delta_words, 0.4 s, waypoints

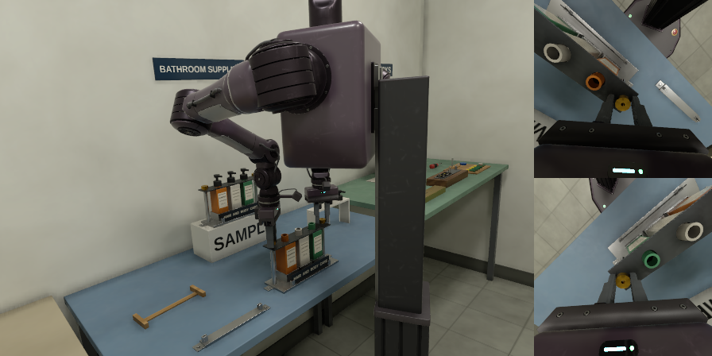R 169 435 1186, 0 100 -1, -99 0 -15, 24. L -14 435 1018, 0 100 0, -21 0 -98, 31. Base. Camera 589, -1 22 98, 100 7 0

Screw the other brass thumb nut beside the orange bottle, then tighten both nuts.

R left 1 ccw 2 open 12 L right 0 ccw 2 open 5 B500500500
